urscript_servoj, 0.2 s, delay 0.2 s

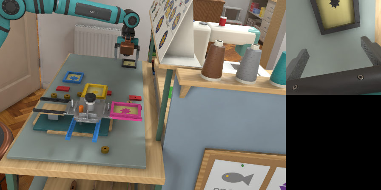R joints -8 25 74 0 81 108, 898 116 67, 0 0 -100, 98 -18 0, 102. Camera 641 -1324 620, 22 86 -46, 97 -19 11
servoj([-0.1389, 0.4385, 1.2941, -0.0048, 1.4065, 1.8906])
rq_move(18)

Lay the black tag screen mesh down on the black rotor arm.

servoj([-0.2086, 0.5189, 1.1947, 0.0005, 1.4219, 1.9588])
